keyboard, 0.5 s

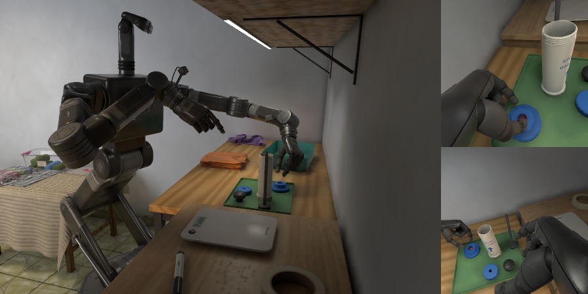R -28 177 988, 50 74 45, 66 1 -75, 58, tips 15 -3 124, 15 96 126, 6 44 74, -10 40 66, -22 39 59. L 233 359 1089, -36 92 -15, -39 0 92, 15, tips 16 -26 125, 15 -68 125, 7 -43 71, -10 -41 63, -21 -39 57. Base. Camera 437, 0 24 97, 100 -1 0

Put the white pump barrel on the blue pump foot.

R> x1 L> a2 r80 s2 i6 q17 l6 z31 thumb 0 15 0 index 0 -14 0 middle 0 0 3 ring 0 0 2 little 0 1 1
